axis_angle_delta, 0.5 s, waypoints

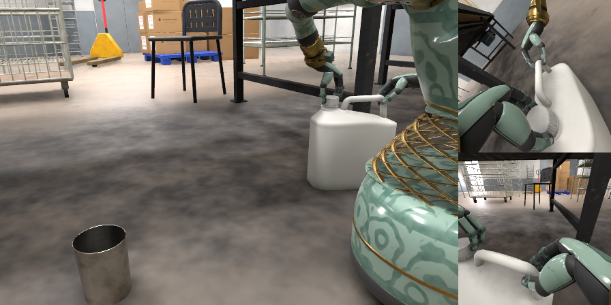R 410 -214 254, 22 67 -71, 95 -32 0, 10, tips 13 28 104, 18 50 105, 3 52 105. L 460 -65 267, 0 0 -100, -17 99 0, 40, tips 13 -13 104, 18 -66 105, 3 -66 105. Camera -294 619 457, 85 -41 -33, -44 -90 -2

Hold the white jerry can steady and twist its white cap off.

right position: -0.1 -0.1 0.1; rotation: 0.70 0.71 -0.08 0.1; gripper: 0.0; thumb: 0.2 1.8 -0.7; index: -0.1 -1.4 -0.5; middle: 0.0 -0.8 -0.3
left position: 0.1 0.0 0.0; rotation: 0.38 -0.66 0.64 0.7; gripper: 2.5; thumb: 0.1 -2.2 -0.5; index: -0.1 1.5 -0.3; middle: 0.0 0.9 -0.2
